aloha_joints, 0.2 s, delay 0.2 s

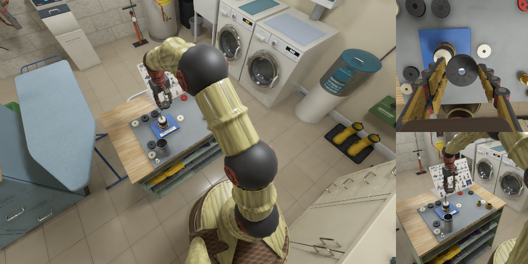R joints -22 29 21 74 -1 55 -2, 664 254 1017, 2 0 -100, 42 -91 1, 52. Torso joints 258. Camera 45 182 1732, 48 -10 -87, -19 -98 0
[-0.383, 0.505, 0.368, 1.293, -0.010, 0.955, -0.040, 0.40, 0.258]

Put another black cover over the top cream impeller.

[-0.451, 0.502, 0.375, 1.303, -0.003, 0.949, 0.024, 0.33, 0.258]
